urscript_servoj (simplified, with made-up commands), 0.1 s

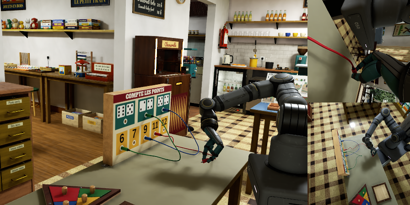R joints 99 70 79 124 -25 70 -152, 325 -25 71, 39 47 -79, -77 63 -1, 2, tips 12 27 104, 13 47 105, 5 38 53. Torso joints 485. Base. Camera 344 946 457, 18 -96 -19, -98 -20 4
servoj([1.7302, 1.2288, 1.3764, 2.1728, -0.4397, 1.2174, -2.6577])
rq_move(247)
set_thumb([0.012, 0.027, 0.104])
set_index([0.013, 0.047, 0.105])
set_middle([0.005, 0.038, 0.053])
set_torso([0.485])
set_base([0.000, 0.000, 0.0000])

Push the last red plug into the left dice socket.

servoj([1.8087, 1.1510, 1.5165, 2.1820, -0.3119, 1.1375, -2.4869])
rq_move(255)
set_thumb([0.014, 0.040, 0.100])
set_index([0.016, 0.034, 0.100])
set_middle([0.005, 0.038, 0.052])
